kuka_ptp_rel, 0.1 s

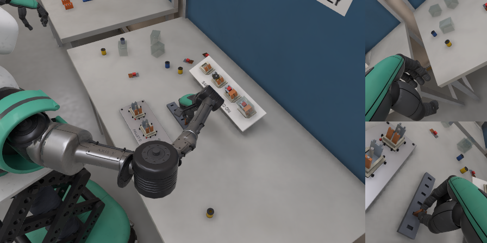R joints 103 71 -110 91 126 -56 -66, 496 -307 47, 0 0 -100, 33 95 0, 0, tips 15 39 123, 17 55 125, 6 44 69, -10 40 61, -21 40 55. L joints 73 116 -60 126 105 -53 -4, 377 412 185, 1 0 -100, -97 26 -1, 39, tips 15 -20 124, 21 -74 125, 4 -74 125, -12 -75 122, -28 -77 109. Torso joints 255. Base. Camera -35 -720 846, 49 40 -77, 65 -76 2

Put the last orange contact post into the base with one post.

R: PTP_REL {A1 0.52, A2 0.20, A3 0.48, A4 0.25, A5 -0.24, A6 -0.78, A7 0.68}
R: SET_middle({middle_x 0.0, middle_y 0.1, middle_z -1.3})
R: SET_ring({ring_x 0.0, ring_y 0.1, ring_z -0.9})
L: GRIP(39.7)
